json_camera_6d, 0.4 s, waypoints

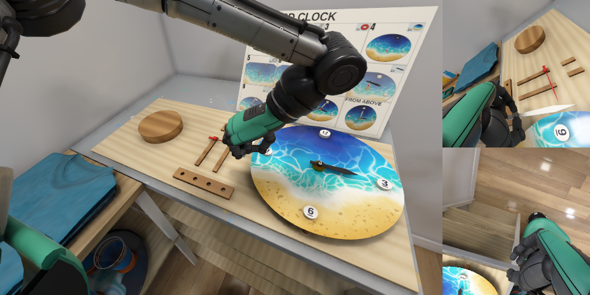R 431 154 145, -57 -17 81, 36 83 43, 14, tips 15 32 125, 21 62 126, 4 62 126, -12 61 122, -28 64 109. L 55 12 388, 9 70 71, 97 9 -21, 2, tips 18 -35 106, 18 -59 107, 6 -45 65, -10 -42 58, -22 -41 52. Base. Head 23 32. Camera 369, -10 -70 -71
{"right": {"position": [0.431, 0.154, 0.145], "rotation": [0.739, -0.535, 0.409, 0.364, 0.828, 0.426], "gripper": 0.014, "thumb": [0.015, 0.032, 0.125], "index": [0.021, 0.062, 0.126], "middle": [0.004, 0.062, 0.126], "ring": [-0.012, 0.061, 0.122], "little": [-0.028, 0.064, 0.109]}, "left": {"position": [0.055, 0.012, 0.388], "rotation": [0.207, -0.712, 0.671, 0.974, 0.086, -0.209], "gripper": 0.002, "thumb": [0.018, -0.035, 0.106], "index": [0.018, -0.059, 0.107], "middle": [0.006, -0.045, 0.065], "ring": [-0.010, -0.042, 0.058], "little": [-0.022, -0.041, 0.052]}, "base": [0.000, 0.000, 0.000], "head": [0.399, 0.559]}

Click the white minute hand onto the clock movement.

{"right": {"position": [0.431, 0.154, 0.145], "rotation": [0.739, -0.535, 0.409, 0.364, 0.828, 0.426], "gripper": 0.015, "thumb": [0.015, 0.032, 0.125], "index": [0.021, 0.062, 0.125], "middle": [0.004, 0.062, 0.126], "ring": [-0.012, 0.061, 0.122], "little": [-0.028, 0.064, 0.109]}, "left": {"position": [0.173, 0.013, 0.372], "rotation": [0.209, -0.713, 0.670, 0.973, 0.081, -0.217], "gripper": 0.000, "thumb": [0.018, -0.038, 0.104], "index": [0.019, -0.056, 0.106], "middle": [0.006, -0.045, 0.065], "ring": [-0.010, -0.042, 0.057], "little": [-0.021, -0.040, 0.053]}, "base": [0.000, 0.000, 0.000], "head": [0.398, 0.559]}
